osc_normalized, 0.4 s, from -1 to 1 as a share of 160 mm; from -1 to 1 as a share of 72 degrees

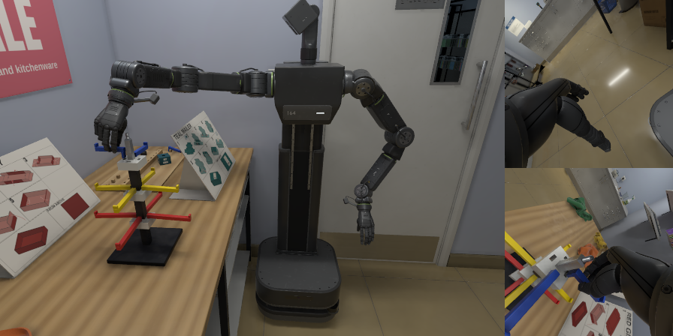R 631 -545 1125, -4 -27 -96, 100 5 -6, 7, tips 14 28 105, 18 48 105, 4 48 105, -8 34 55, -18 33 50. L 171 268 550, 0 0 -100, -100 0 0, 81, tips 13 10 103, 18 -89 104, 3 -90 105, -11 -90 102, -24 -88 86. Base. Camera 1354 -103 1386, -91 -9 -39, -9 100 -2

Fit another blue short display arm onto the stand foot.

[0.002, 0.004, -0.025, 0.002, 0.002, -0.002, 1.00, 0.000, 0.000, 0.000, 0.000, 0.000, 0.000, 0.000, 0.000, 0.000, 0.000, 0.000, 0.000, 0.000, 0.000, 0.000, 0.000, 0.000, 0.000, 0.000, 0.000, 0.000, -1.00, 0.000, 0.000, 0.000, 0.000, 0.000, 0.000, 0.000, 0.000, 0.000, 0.000, 0.000, 0.000, 0.000, 0.000, 0.000, 0.000, 0.000, 0.000]
